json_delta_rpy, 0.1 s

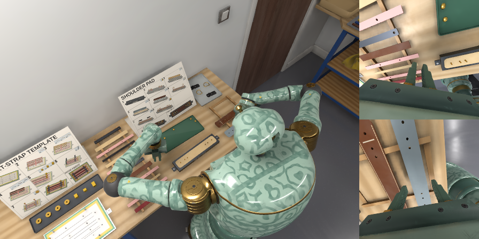R 391 -265 46, 0 0 -100, -99 -17 0, 62. L 392 268 99, -17 6 -98, -34 -94 0, 14. Base. Camera -149 390 1277, 50 -24 -84, -47 -88 -3

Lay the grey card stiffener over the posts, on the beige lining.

{"right": {"position": {"x": 1.1, "y": -3.7, "z": -4.6}}}
